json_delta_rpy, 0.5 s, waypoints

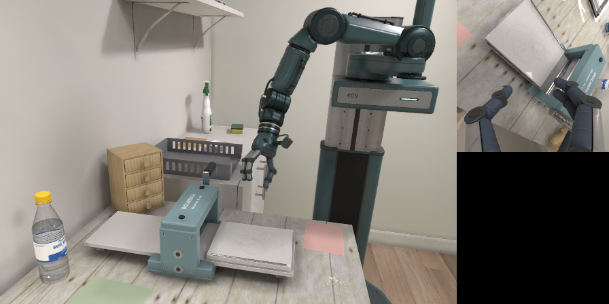R 406 -270 165, 56 -8 -83, 64 -59 49, 56, tips 0 -36 122, 10 35 123, -10 35 123. Camera 1230 -131 518, -92 -24 -32, -27 96 3

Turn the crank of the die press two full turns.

{"arm": {"position": {"x": -41.9, "y": -107.2, "z": 25.2}, "rotation": {"roll": -9.3, "pitch": -13.4, "yaw": 0.0}, "grip": 0.54, "thumb": {"thumb_x": 0.0, "thumb_y": -0.2, "thumb_z": 0.0}, "index": {"index_x": 0.0, "index_y": 0.5, "index_z": -0.2}, "middle": {"middle_x": 0.0, "middle_y": 0.4, "middle_z": 0.0}}}
